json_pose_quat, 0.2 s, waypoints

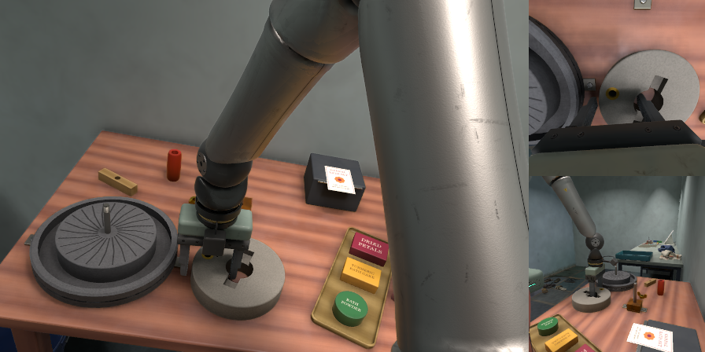R 425 211 827, -1 -1 -100, 9 -100 1, 72. Camera -54 196 1363, 82 -7 -56, 4 -98 18
{"arm": {"position": [0.425, 0.211, 0.827], "rotation": [0.003, 0.999, 0.044, -0.003], "gripper": 0.072}}

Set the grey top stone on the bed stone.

{"arm": {"position": [0.425, 0.211, 0.819], "rotation": [0.002, 0.999, 0.044, -0.002]}}
